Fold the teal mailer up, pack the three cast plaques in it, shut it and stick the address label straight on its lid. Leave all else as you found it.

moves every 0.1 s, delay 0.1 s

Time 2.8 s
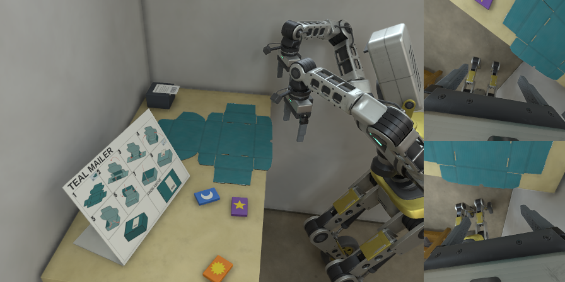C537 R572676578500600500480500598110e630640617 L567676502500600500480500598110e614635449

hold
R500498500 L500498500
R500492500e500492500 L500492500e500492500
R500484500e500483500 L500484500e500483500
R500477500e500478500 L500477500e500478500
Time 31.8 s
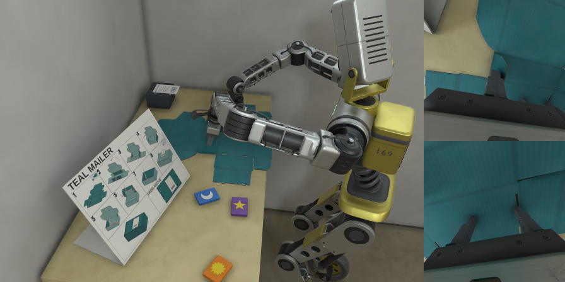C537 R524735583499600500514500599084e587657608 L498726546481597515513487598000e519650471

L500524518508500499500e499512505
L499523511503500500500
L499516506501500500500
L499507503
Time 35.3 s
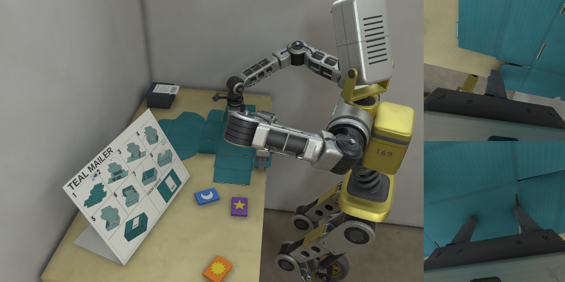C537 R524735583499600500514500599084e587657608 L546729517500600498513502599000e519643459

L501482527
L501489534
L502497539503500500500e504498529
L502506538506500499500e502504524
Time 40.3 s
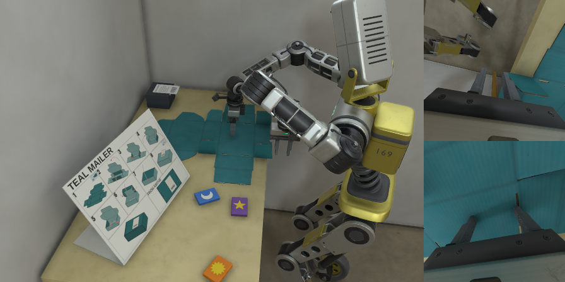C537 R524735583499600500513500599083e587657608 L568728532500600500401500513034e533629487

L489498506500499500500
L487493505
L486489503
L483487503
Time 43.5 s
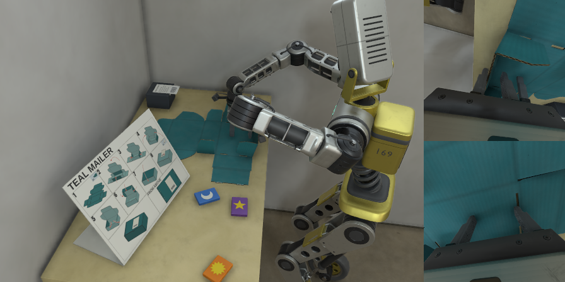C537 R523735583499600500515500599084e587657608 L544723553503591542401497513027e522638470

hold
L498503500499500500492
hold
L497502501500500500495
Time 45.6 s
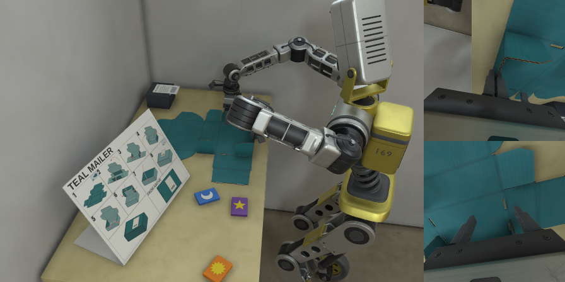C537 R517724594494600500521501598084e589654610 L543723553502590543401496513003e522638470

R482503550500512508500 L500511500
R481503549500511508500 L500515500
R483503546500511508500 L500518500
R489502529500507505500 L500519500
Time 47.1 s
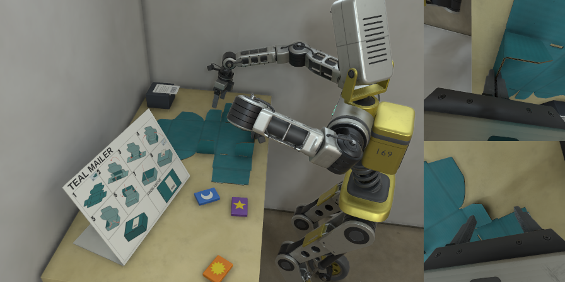C537 R508725621479598503541506591084e589660611 L543723553501590543401495513003e522638471

hold
hold
R498503501499500500460
R497505501499501500460
R497506500500501500460
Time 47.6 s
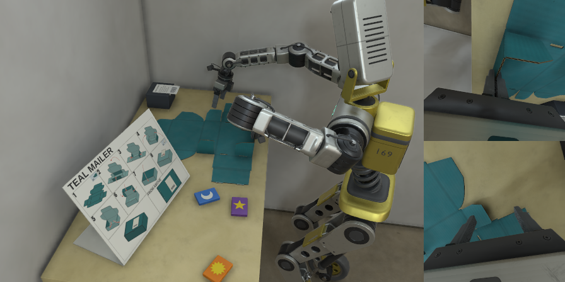C537 R508725621479598503541506591059e589661611 L543723553501590543401495513003e522638471

R497506500500500500460
R497505501500500500465
R497505501
R498508501
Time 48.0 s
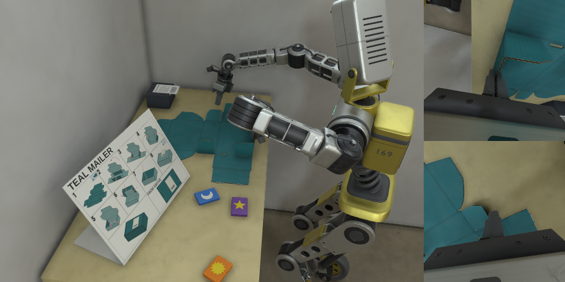C537 R507727621479598503542506590000e589661610 L543723553501590543401495513003e522638471

R498512500
R498517500500501499500
R498519499
R498513496
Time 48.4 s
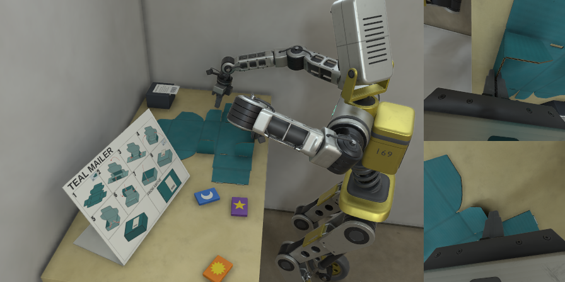C537 R507733620479598503543506590000e587664609 L543723553501590543401495513003e522638471

R498505493500499500500e500497499
R497495492500498500500e500491499
R497488490500496500500
R496484484501493499500
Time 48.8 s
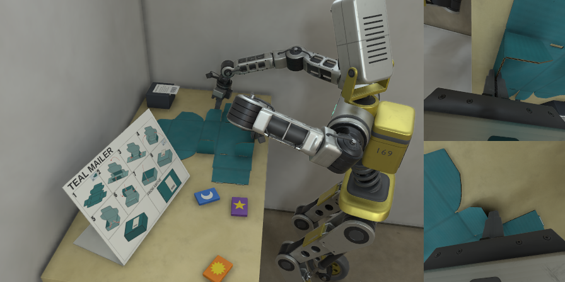C537 R506731618479598504541505591000e587662609 L543723553501590543401495513003e522638471

R495483478501491499500
R494486471501487499500
R493492466501485499500
R492500463498486500500
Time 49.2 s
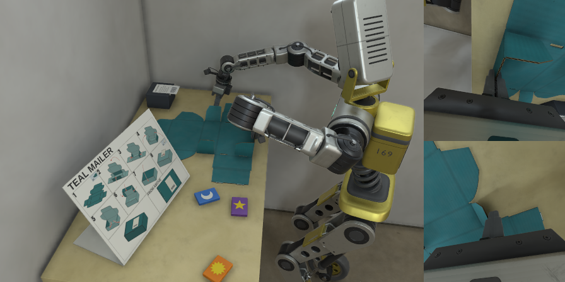C537 R505723608479598503526502596000e586657607 L543723553501590543401495513003e522638471

R492505465493489501500
R494515468488493502500
R495523474486498502500
R496526483490500501500
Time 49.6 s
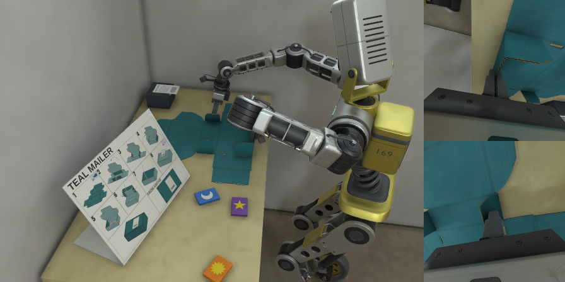C537 R502727593477597489513514598000e585662606 L543723554501590543401495513003e522638471

R497524490
R498515495
hold
R499506499499500499500
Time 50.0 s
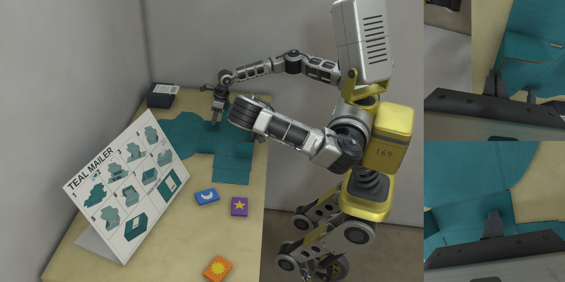C537 R502733590476596484513520597000e584665606 L543723553501590543401495513003e522638471

hold
hold
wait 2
R500503499500500499500
R503489499503500499500
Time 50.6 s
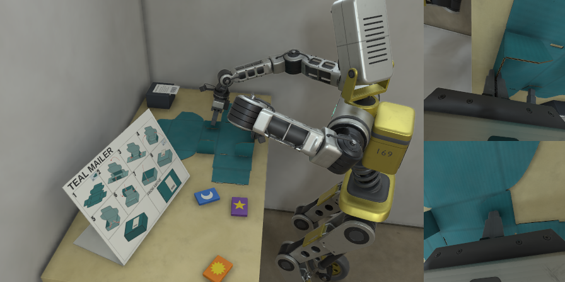C537 R502733590476596484513520597000e584665606 L543723554501590543401495513003e522638471

R508473499507500499500
R509462502509500499500
R508464501508500498500e505469500
R504479501505500498500
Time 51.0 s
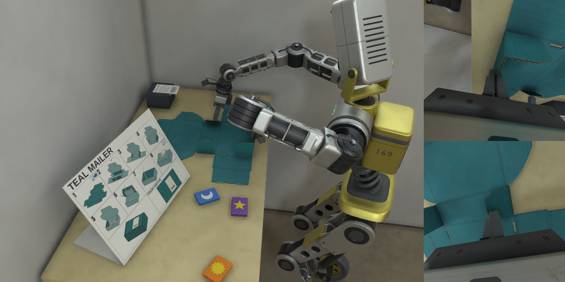C537 R505721589477597494513510599000e587654607 L543723554501590543401495513003e522638471

hold
R499502502
hold
hold
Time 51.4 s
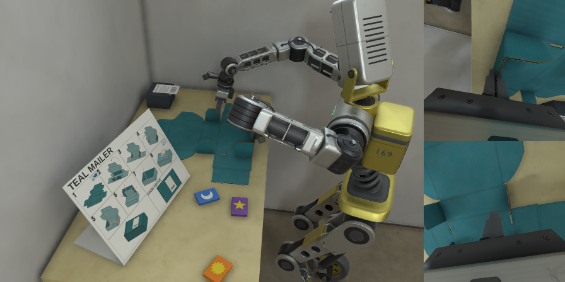C537 R506717589479598497513506599000e587652607 L543723554501590543401495513003e522638471

hold
R497496504498512499540
R496490507495525498540
R496490508494529497540
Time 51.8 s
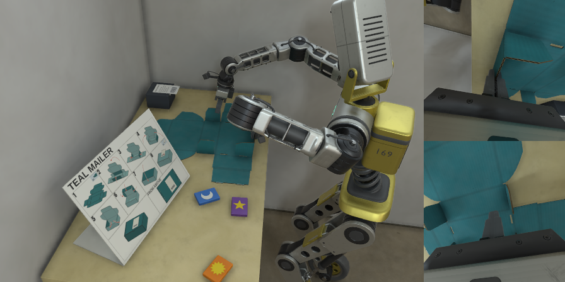C537 R506714590479598497531509595031e587651606 L543723554501590543401495513003e522638471

R496495508494529496540
R495499508495529496540
R495502508495528497514
R496504508495528497500
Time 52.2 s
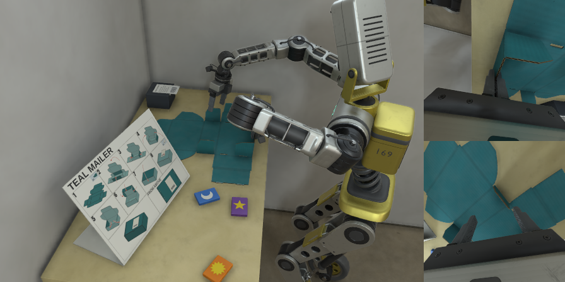C537 R504712593483598497569514571084e585651604 L543723554501590543401495513003e522638471

R496504509494529497500
R496504508494529497500
R496503508495528496500
R495503508495528496500
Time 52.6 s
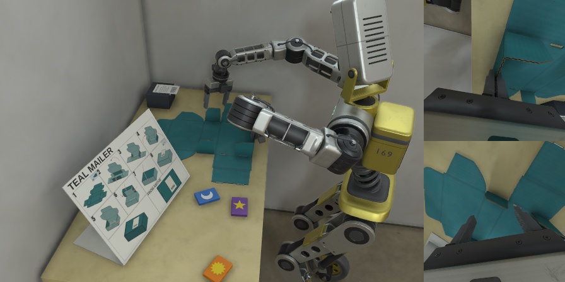C537 R503713596486599496593514534084e582652601 L543723554501590543401495513003e522638471

R495504508495528497500
R496504507495528497500
R496503507495525497500
R496503505497516498500
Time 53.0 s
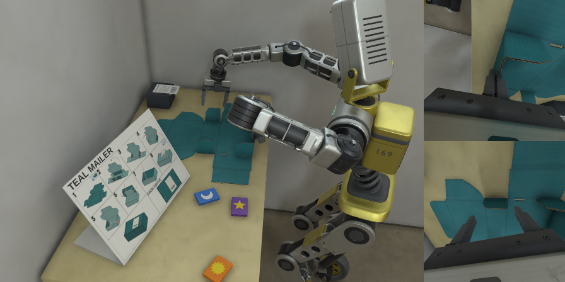C537 R502713599488599494599512497084e580654599 L543723554501590543401495513003e522638471

R497503502499507500500
hold
R499502502
Re499496499
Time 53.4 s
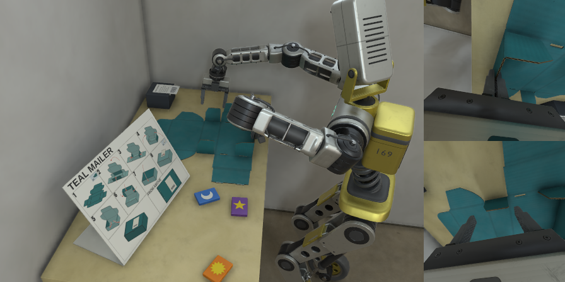C537 R502714599488599494598511486084e580654599 L543723554501590543401495513003e522638471

hold
R498501501
hold
R498504501
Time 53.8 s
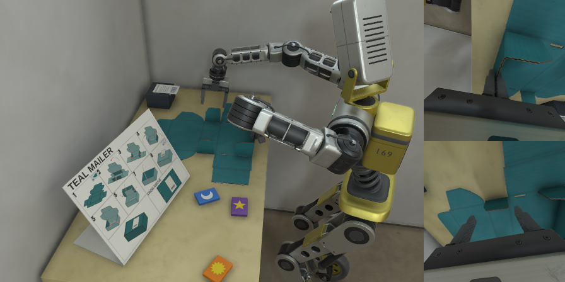C537 R502714599488599494598511487084e580653598 L543723554501590543401495513003e522638471

R499516501499500499500
R499530501
R498536502
R499534501500499500500
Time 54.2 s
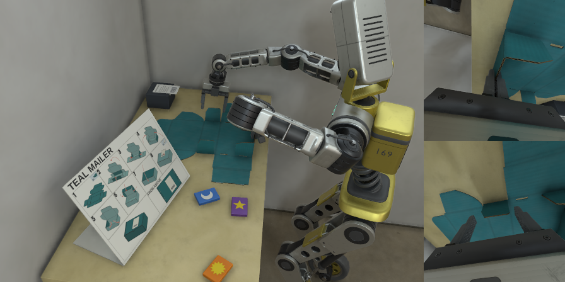C537 R502724600489599493599510486084e579659598 L543723554501590543401495513003e522638471

R504522500
R509508500
R510495501
R511489500499500498500
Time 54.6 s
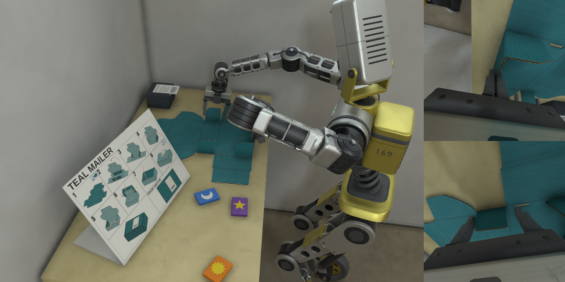C537 R505727599488599493599511487085e582659602 L543723554501590543401495513003e522638471

R516486499499500494500
R521484498499500491500
R525486498498500489500
R528491498498500489500
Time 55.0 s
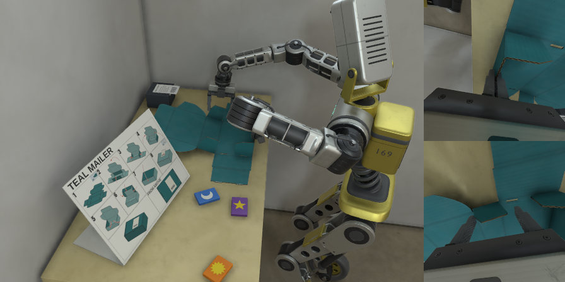C537 R512719598495600492599504487085e585653605 L543723554502590543401495514003e522639470

R530497497499500491500
R532502497499500493500
R532509498499500495500
R529514499499500496500e520495515
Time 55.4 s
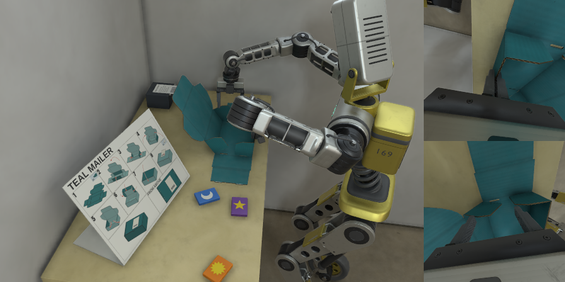C537 R525716596499600491599500487085e593648612 L543723554502590543401495514003e522639470

R524517499499500496500
R517518500
R509517501 L498519500
hold
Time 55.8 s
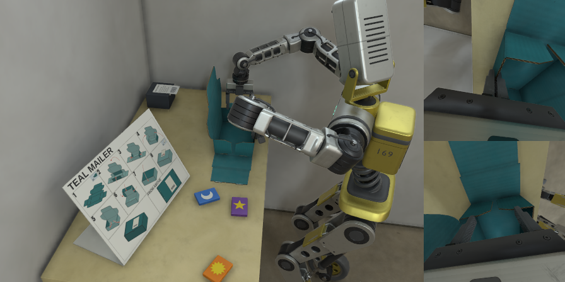C537 R530717595499600491599500487084e599646615 L543723553501590543401494514003e522639471

hold
R501515502500500495482 L498517500498498498520
R501517502 L498514500
R502518502 L498506503500498498500
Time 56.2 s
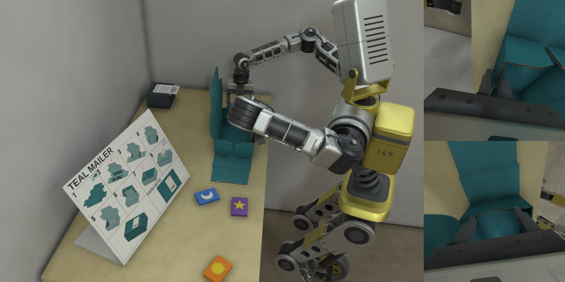C537 R530718596499600491599500488066e599646615 L543727553502591542401496513023e522640472

R503516502 L499495501
R503516502499501496500 L499494501
L499493500
L499485495500500500500e503488490
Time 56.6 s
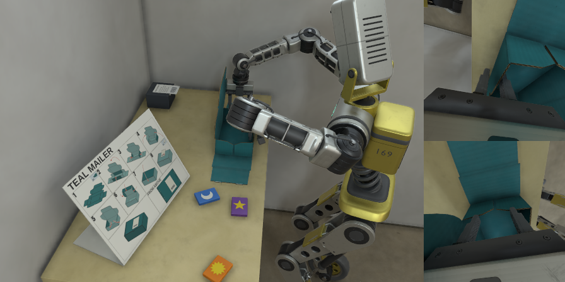C537 R530718596499600491599500487066e599646615 L543724553502591542401497512023e522639470

L498476489500501500500e504484482
L496476485499505501500
L493481481497510503500
L488489476495517505500
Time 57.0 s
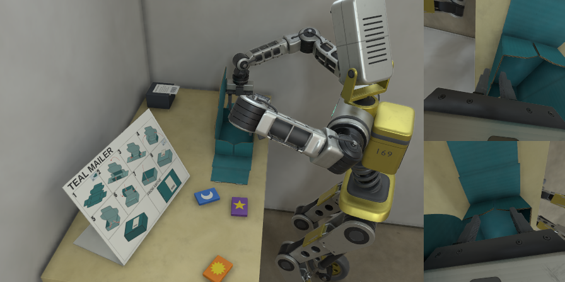C537 R530718595499600491599500487066e599646615 L542714546503591541402494520023e523634461

L484495472494524506500
L482498469493527506500
L482498469493528507500
L482498469493528508500
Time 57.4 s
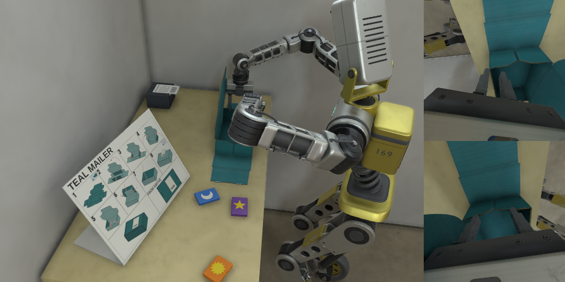C537 R530718595499600491599500487066e599646615 L535711532507595530418488556023e522637448

L482499469493528508500
L481501469493528507500e503502482
L481505470493528507500
L480510470493528508500
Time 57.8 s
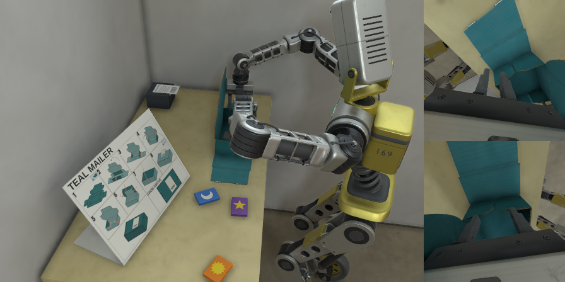C537 R530718596499600491599500487066e599646615 L526712517505599516454488588023e523639439

L480515469493528508500
L480519469493528507500
L481523469492528507500
L481524470493527508500e503507487
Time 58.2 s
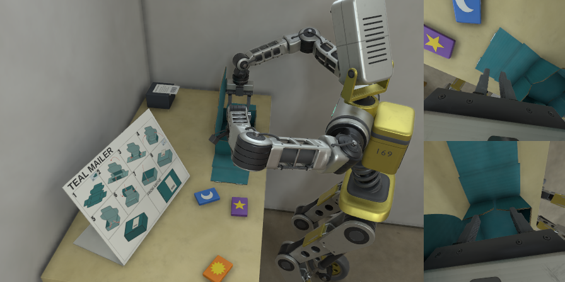C537 R530718595499600491599500487066e599646615 L519719504499600506491494599023e524644432

L482521473494525507500
L488513484496516504500
L495506495498506502500
L498502500
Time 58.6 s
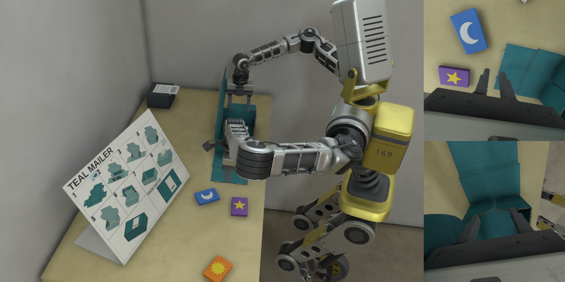C537 R530718596499600491599500487066e599646615 L514725496493600501516500599023e525646428

hold
hold
hold
L499508502500500499478
L499515501e497509502
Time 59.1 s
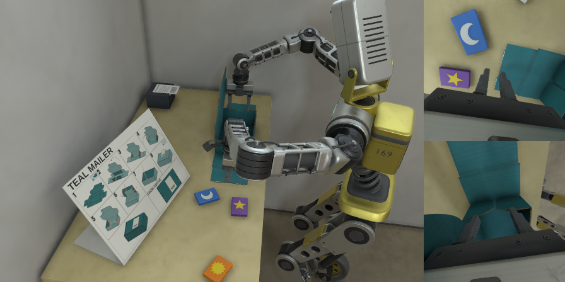C537 R530718596499600491599500487066e599646615 L514726496493600502516500599023e524646428

L499518500e496515501
L499518501e496515502
L499518502
L499517503
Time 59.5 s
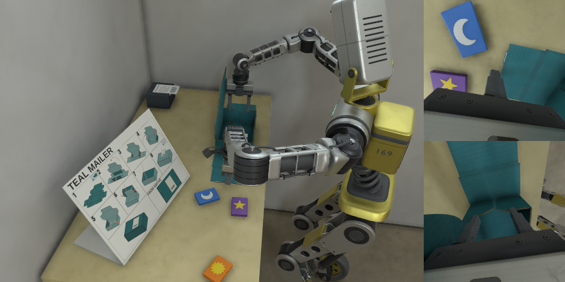C537 R530718595499600491599500487066e599646615 L514733496493600501516500599000e523652429

L499511506
L500504509
L500501510
L500500507
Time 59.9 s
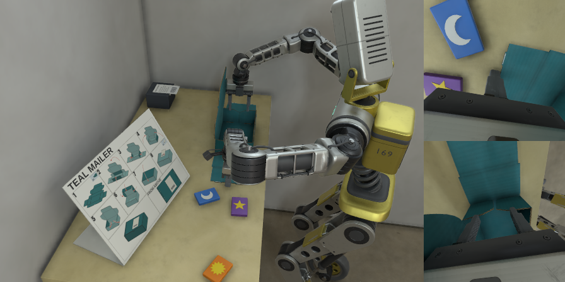C537 R530718596499600491599500487066e598646615 L514736498493600501515500599000e522652432

L500495504501500499500
L501489505503501497500
L502484507507501493500
L503481509512500490500
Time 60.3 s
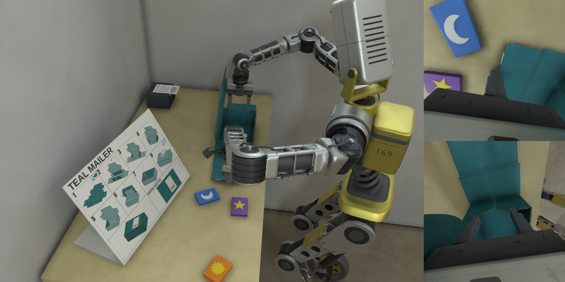C537 R530718596499600491599500487066e598646615 L515731499500600507516493599000e523652429

L503480512516501491500
L502481515519501493500
L502482515521501494500
L501483514521501495500
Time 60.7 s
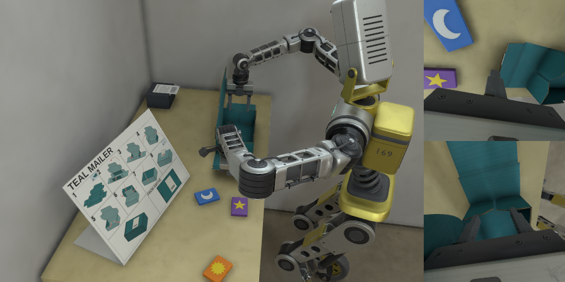C537 R530718596499600491599500487066e598646615 L516723503509595530515469594000e528655418

L501485514520501495500
L501485514520501495500
L500485515520501496500
L499486514519500497500
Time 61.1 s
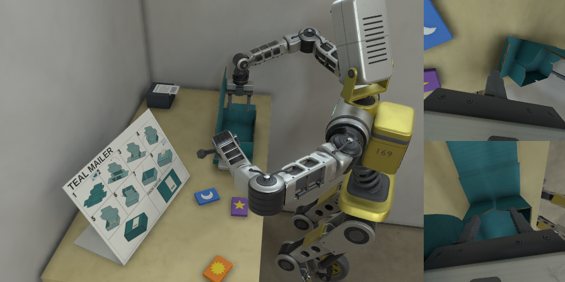C537 R530718596499600491599500487066e599646615 L517715509516579559513439578000e532660411

L499491509512500498500
hold
hold
hold
